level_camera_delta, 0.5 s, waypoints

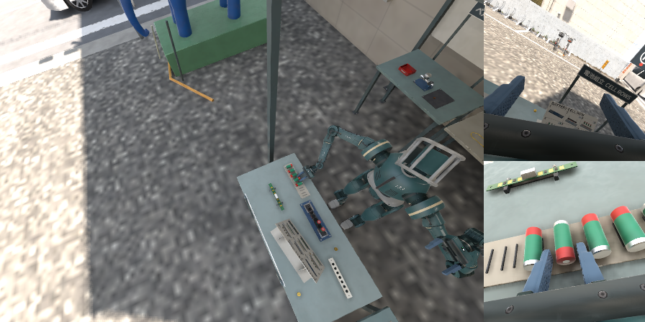R 310 1720 647, -76 57 -31, -38 0 93, 36. L 751 1097 -1, -89 7 -44, -44 -28 85, 110. Base. Camera 1743, -11 89 44, 99 12 0

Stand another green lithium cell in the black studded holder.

R500500500500500500481 L500500500 B500500500
